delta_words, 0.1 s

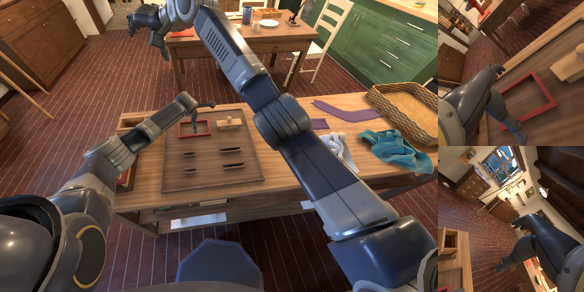R -214 218 551, -33 84 44, -81 -49 31, 96, tips 15 -12 123, 21 106 124, 4 106 125, -13 107 122, -28 104 102. L -124 600 603, 0 100 0, 15 0 -99, 96, tips 15 35 108, 21 -129 108, 4 -129 110, -13 -125 108, -30 -120 89. Base. Camera 672, 0 80 60, 100 0 0

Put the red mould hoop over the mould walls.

R right 0t500500500r500500500 L down 7 near 1t501495505i500506505m500505504r500502503l502501502 B500500500
